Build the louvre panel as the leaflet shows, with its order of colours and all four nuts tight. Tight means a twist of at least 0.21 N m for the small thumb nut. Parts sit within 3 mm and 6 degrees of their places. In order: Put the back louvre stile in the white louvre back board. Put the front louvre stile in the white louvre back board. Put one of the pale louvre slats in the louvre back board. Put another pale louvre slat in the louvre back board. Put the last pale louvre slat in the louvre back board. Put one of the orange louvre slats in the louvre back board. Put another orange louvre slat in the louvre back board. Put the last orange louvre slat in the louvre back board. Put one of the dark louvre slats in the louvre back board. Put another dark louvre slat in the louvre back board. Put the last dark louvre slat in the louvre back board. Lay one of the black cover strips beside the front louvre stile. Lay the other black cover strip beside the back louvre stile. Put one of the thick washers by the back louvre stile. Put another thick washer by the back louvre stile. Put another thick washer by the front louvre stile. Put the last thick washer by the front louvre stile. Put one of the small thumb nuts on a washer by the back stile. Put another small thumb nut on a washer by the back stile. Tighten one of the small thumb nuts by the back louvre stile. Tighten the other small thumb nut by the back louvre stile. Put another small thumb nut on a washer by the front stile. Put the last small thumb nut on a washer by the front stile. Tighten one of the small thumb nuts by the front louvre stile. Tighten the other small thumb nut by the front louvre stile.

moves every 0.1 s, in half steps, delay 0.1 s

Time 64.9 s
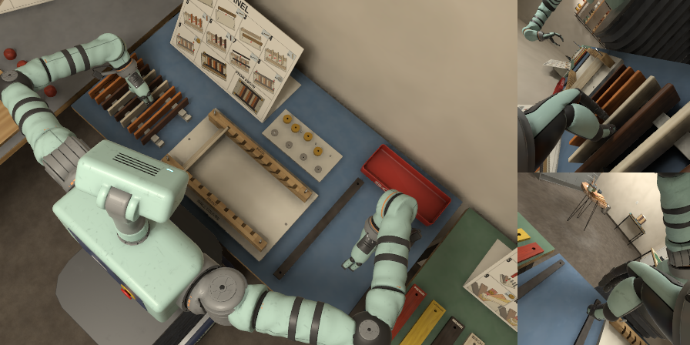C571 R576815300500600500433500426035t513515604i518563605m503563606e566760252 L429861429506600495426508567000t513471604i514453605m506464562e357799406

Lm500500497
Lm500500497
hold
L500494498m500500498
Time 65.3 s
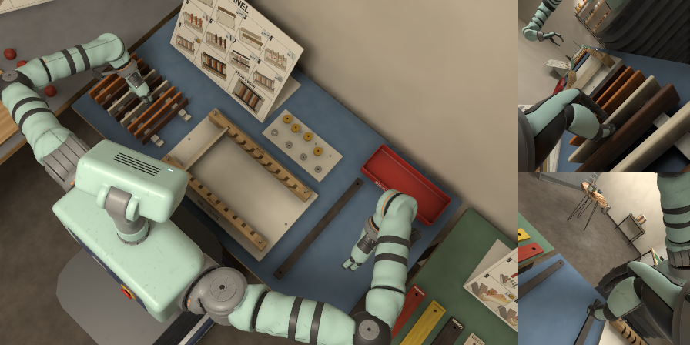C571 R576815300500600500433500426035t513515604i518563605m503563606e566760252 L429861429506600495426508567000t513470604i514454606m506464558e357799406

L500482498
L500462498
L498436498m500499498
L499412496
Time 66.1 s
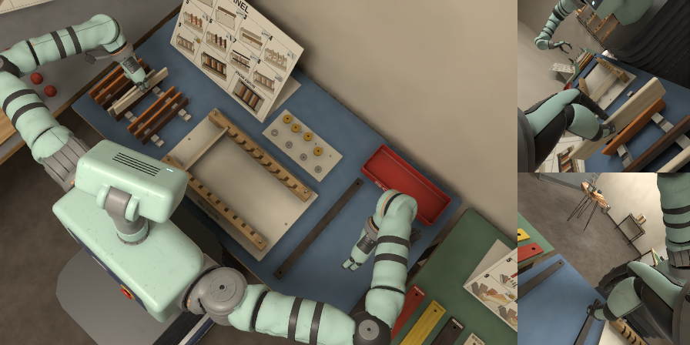C571 R576815300500600500433500426035t513515604i518563605m503563606e566760252 L431836427504600496426506567000t512470604i514454606m506463555e355782406

L569480437510500510500
L576492431513500512500
L579496429513500514500
L579496427511500514500
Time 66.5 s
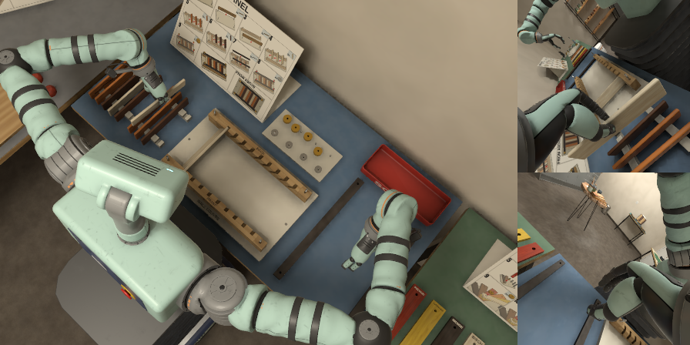C571 R576815300500600500433500426035t513515604i518563605m503563606e566760253 L447832414495600505426493567000t512470604i514454606m506463555e362783412

L579498429513500512500
L579498429513500512500
L579496427513500512500
L579496427513500512500
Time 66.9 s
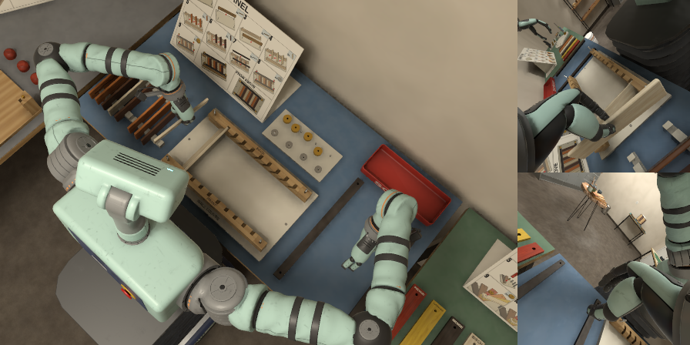C571 R576815300500600500433500426035t513515604i518563605m503563606e566760252 L464832399483598514428478566000t512470604i514454606m506463555e382791422

L579498427513500512500t502494499
L579498429513500512500
L579496429513500512500e645496489
L577496427513500512500e642490475
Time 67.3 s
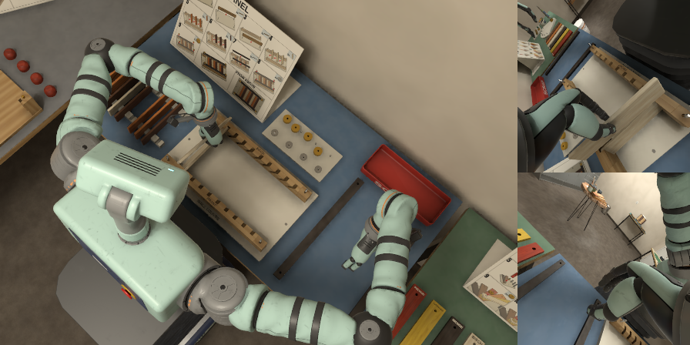C571 R577815300500600500433500426035t513515604i518563605m503563606e566760252 L482832384473593524431464563000t513470605i514454606m506463555e413792426

L575498428513500512500e635482462
L572502432513500512500e621482453
L553516450510500508500
L532532467505502505500
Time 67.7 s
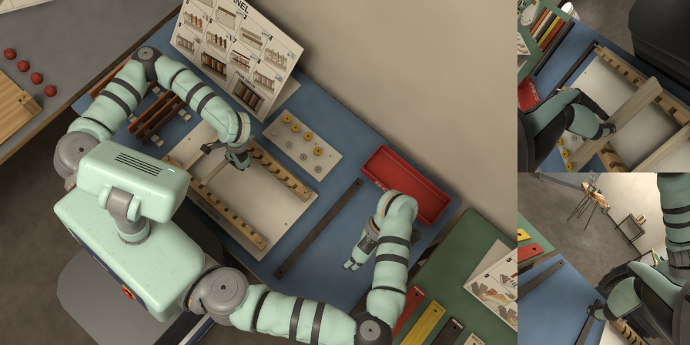C571 R577815300500600500433500426035t513515604i518563605m503563606e566760252 L498833369463587533435451558000t513470605i514454606m506463555e443788419

L513542485
L502546498500500498500
L496542501
L496532499
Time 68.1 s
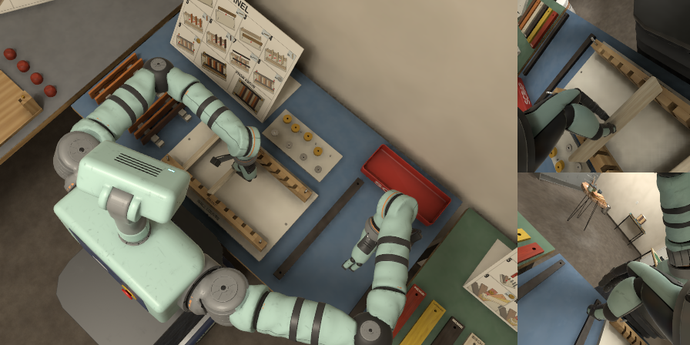C571 R577815300500600500433500426035t513515604i518563605m503563606e566760252 L501843367462586534437449558000t513470605i514454606m506463555e449793414

L498516498
hold
hold
hold
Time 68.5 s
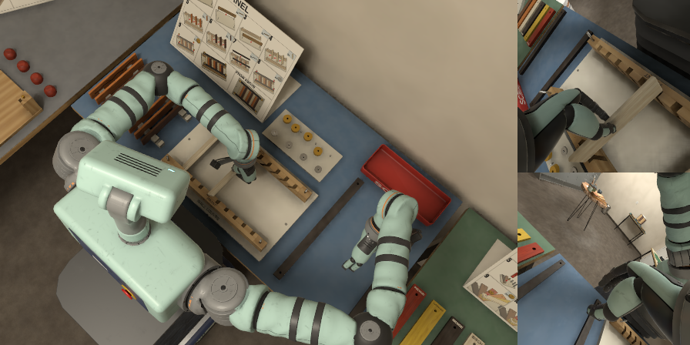C571 R577815300500600501433500426035t513515604i518563605m503563606e566760252 L501847367462586534436449558000t513470605i514454606m506463555e449797414

hold
hold
hold
L496496501
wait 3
L500500498505498503500
L500504498507498507500
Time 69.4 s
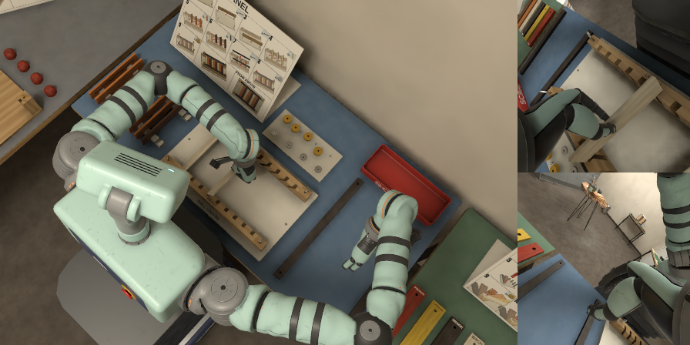C571 R577815300500600500433500426035t513515604i518563605m503563606e566760252 L501846367462586534436449558000t513470605i514454606m506463555e448797414

L500506500507498507500
L500508498505498505500
L498508498
L496508501502500500500
